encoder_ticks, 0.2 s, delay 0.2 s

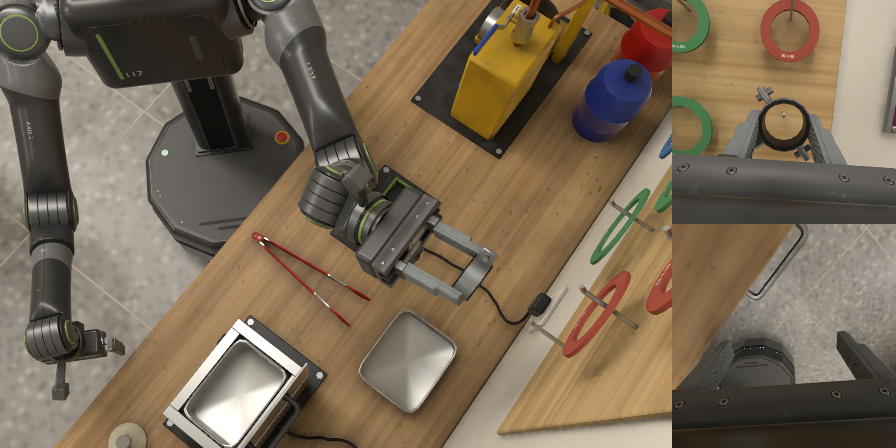R joints 48 11 68 13 -115 8, 641 -235 9, 0 0 -100, 0 -100 0, 110. L joints 81 25 75 -41 -64 28, 723 400 636, 67 68 31, 71 -70 0, 49. Torso joints 705. Camera 897 224 1418, -31 4 -95, 14 99 0
2596,2175,2823,2200,740,2141,110,2968,2337,2896,1576,1318,2362,49,705

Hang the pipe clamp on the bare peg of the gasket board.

2596,2175,2824,2200,740,2141,110,3020,2379,2672,1549,1466,2475,44,705
